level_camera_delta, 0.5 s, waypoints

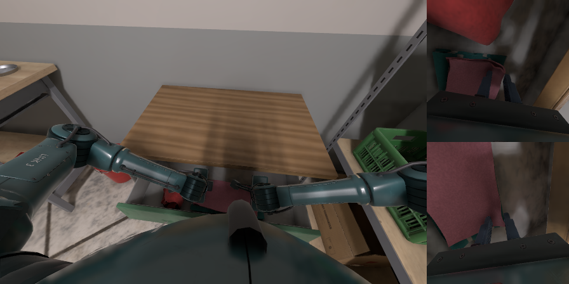R 160 589 289, 9 85 52, 10 -53 84, 26. L -39 584 316, 8 85 53, 12 -53 84, 26. Base. Camera 1295, 0 73 68, 100 0 0

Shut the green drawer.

R500498502499500500500 L501498501499500501500
